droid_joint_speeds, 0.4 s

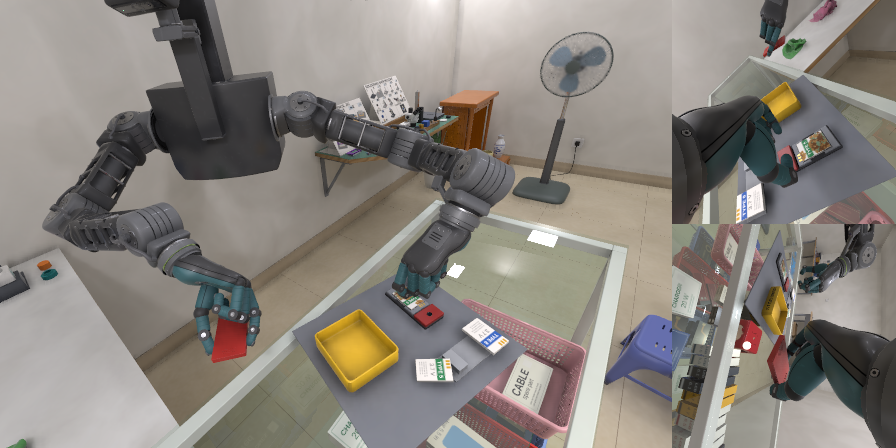R joints 68 9 -65 76 54 -45 -53, 668 137 94, 76 10 -64, -13 99 0, 28, tips 15 17 124, 16 75 125, 6 45 62, -10 43 56. L joints 50 62 -33 74 98 -83 -57, 571 453 58, 0 0 -100, -50 86 -1, 23, tips 16 -21 106, 17 -73 108, 6 -44 74, -10 -40 66. Torso joints 337. Base. Camera 984 318 475, -85 -1 -53, 5 99 -10

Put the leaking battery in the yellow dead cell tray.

[0.00, 0.00, 0.00, 0.00, 0.00, 0.00, 0.00, 0.87, 0.000, 0.000, 0.000, 0.000, 0.000, 0.000, 0.000, 0.000, 0.000, 0.000, 0.000, 0.000, -0.31, 0.17, 0.04, 0.31, 0.09, 0.19, 0.05, 0.76, 0.000, 0.000, 0.000, 0.000, 0.000, 0.000, 0.000, 0.000, 0.000, 0.000, 0.000, 0.000, 0.000, 0.000, 0.000, 0.000]
